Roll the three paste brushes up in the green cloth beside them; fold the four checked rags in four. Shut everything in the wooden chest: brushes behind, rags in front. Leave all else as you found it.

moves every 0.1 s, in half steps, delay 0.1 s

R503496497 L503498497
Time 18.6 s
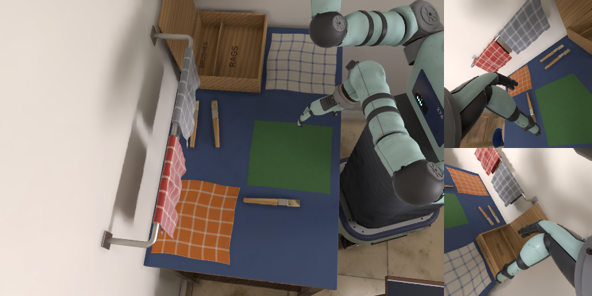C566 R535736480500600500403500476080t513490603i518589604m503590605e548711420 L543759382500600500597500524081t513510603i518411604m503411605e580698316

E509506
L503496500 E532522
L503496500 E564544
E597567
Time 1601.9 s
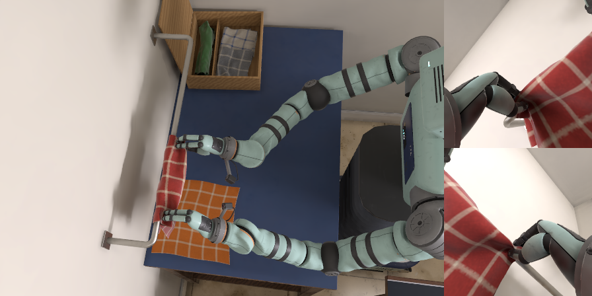C566 R449749362401514509486401502000t513530604i516542605m504542605e548777411 L444749313402514516514599498000t513471604i518460605m504461605e551803294

Le496496488
Le495494478
Ri500489496 Lt501488496e497492478
Le497490478
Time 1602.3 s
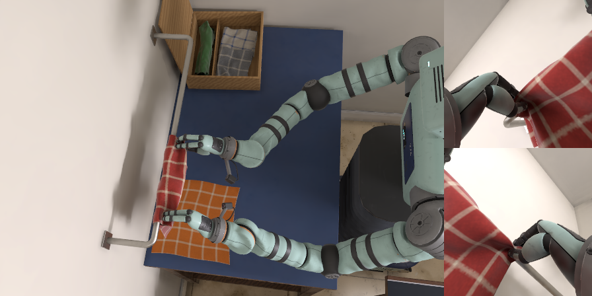C566 R449749362401514509486401502000t513531604i517542605m503542605e547777411 L444749314402514515514599498000t512471604i515460605m503461605e551802290

Rt501514495m501495498 Le495490474
Rt501515495m501495498 Le494488471
Le493482463
Le492474455
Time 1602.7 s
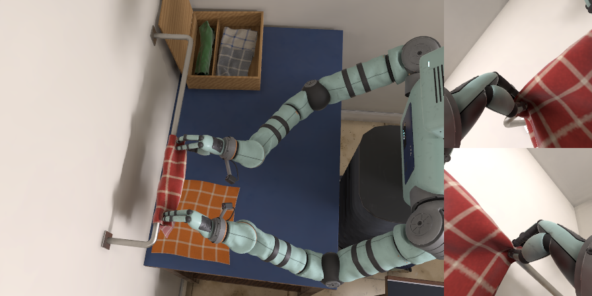C566 R449749362401514509486401502000t513530604i521539605m503541605e547777411 L444749314402514515514599498000t512471604i515460605m503461605e550799282

Le491464445
Le488452439
Le486440437
L502496504e484430438
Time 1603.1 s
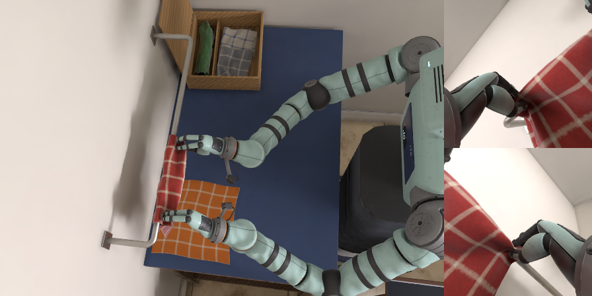C566 R449749362401514509486401502000t513530604i521539604m503541605e548777411 L444749314402514515513599498000t512471604i515460605m503461605e549789269

Le483422446
Le484418456
R506496501 L508496499e490438469
R512496500500500498500 L512496498499500496500
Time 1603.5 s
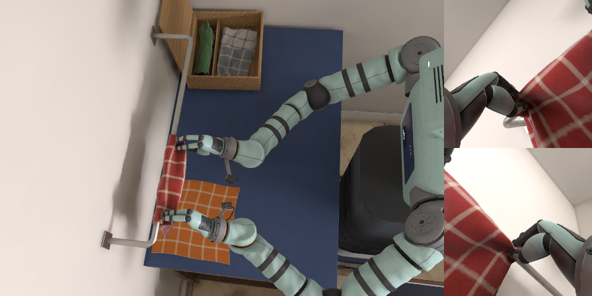C566 R449749362401514509486401502000t513530604i521539604m503541605e548777411 L444749314402513515513599498000t512471604i515460605m503461605e546774258

R520494501499500496500 L518494500
R526494501499500496500 L526492501499500496500
R532494498499500494500 L532492500499500494500
R534492498499500494500 L534490498499500492500
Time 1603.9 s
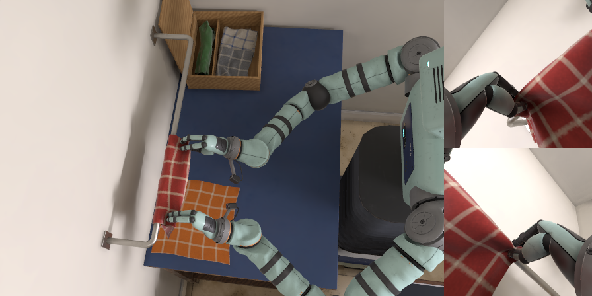C566 R454749361402517509483401502000t513530604i521539604m503541605e549781413 L448749313403517515516599498000t512471604i515460605m503461605e549773254

R536494499499500492500m500495498 L536492497499500492500
R538498501499500490500 L536496501499500490500e513482478
R539500503498500488500 L539500503498502486500
R539502505496500484500t502516495m501495497 L541504505498502482500
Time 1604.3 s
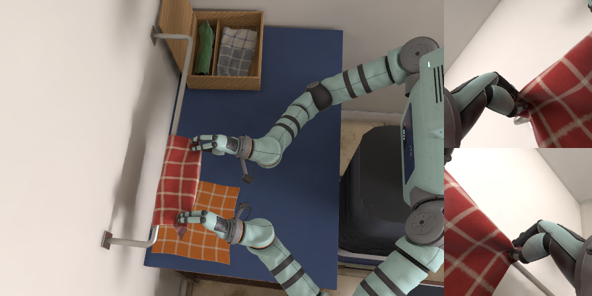C566 R461749361403524508476403502000t512530604i521539604m503541606e552786414 L455749313404524515524597497000t512471604i515460605m503461605e552769249

R541506507495500480500e512522502 L541504505498500482500
R543506508497500480500 L541506505495500480500
R543506508497500480500i496492496 L541506507495500480500
R541506507497502480500m501494497e511514494 L541506507497500480500
